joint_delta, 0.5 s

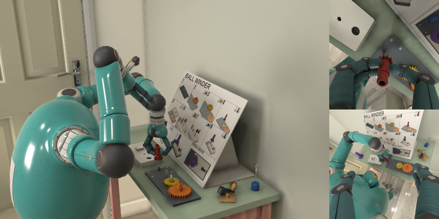R joints 66 97 20 126 -42 88 -40, 223 -197 1336, 44 60 -67, 55 -77 -32, 126, tips 0 -75 146, 12 74 147, -12 74 147. L joints 98 40 -74 112 -84 88 48, 357 21 987, -1 1 -100, 72 -70 -1, 12, tips 0 17 129, 12 -12 131, -12 -12 131. Torso joints 481. Base. Camera -35 -1433 1722, 27 90 -33, 96 -29 -3

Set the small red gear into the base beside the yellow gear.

R500500500500500500500500 L520378488374480494469488t500488494i500511493m500511494 B500500500
